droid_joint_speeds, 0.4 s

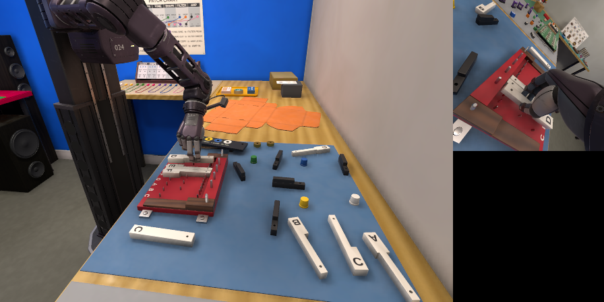R joints 93 21 -137 95 71 -78 157, 484 -183 53, -1 -1 -100, 24 -97 0, 10, tips 12 29 104, 20 51 105, 5 51 105, -9 36 47, -18 35 42. Torso joints 712. Base. Camera 802 -698 374, -36 81 -46, 92 39 -2

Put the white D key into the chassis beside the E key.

[-0.06, -0.01, 0.00, -0.05, -0.03, 0.03, 0.00, 1.00, 0.000, 0.000, 0.000, 0.000, 0.000, 0.000, -0.001, -0.002, -0.002, 0.000, 0.000, 0.000, 0.000, 0.000, 0.000, 0.000, 0.000, 0.000, 0.000]
